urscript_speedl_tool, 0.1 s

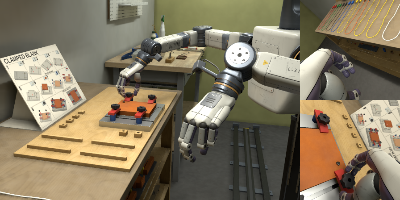R -79 409 1460, -2 100 -1, -88 -3 -47, 39, tips 14 19 124, 24 74 125, 7 74 125, -10 41 65, -21 39 59. L 112 327 704, -4 100 -1, 73 4 68, 32, tips 15 -23 124, 23 -70 126, 6 -70 125, -10 -40 66, -22 -39 59. Base. Camera 494, 1 29 96, 100 -3 0

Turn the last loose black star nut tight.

speedl(in_tool([0.000, 0.009, -0.008, -0.01, 0.05, -1.31]), a=5) # right
rq_move(150) # right
set_thumb([0.000, 0.000, 0.000]) # right
set_index([0.000, 0.000, 0.000]) # right
set_middle([0.000, 0.000, 0.000]) # right
set_ring([0.000, 0.000, 0.000]) # right
set_little([0.000, 0.000, 0.000]) # right
speedl(in_tool([0.000, 0.000, 0.000, 0.00, 0.00, 0.00]), a=5) # left
rq_move(171) # left
set_thumb([0.000, 0.000, 0.000]) # left
set_index([0.000, 0.000, 0.000]) # left
set_middle([0.000, 0.000, 0.000]) # left
set_ring([0.000, 0.000, 0.000]) # left
set_little([0.000, 0.000, 0.000]) # left
set_base([0.000, 0.000, 0.00])
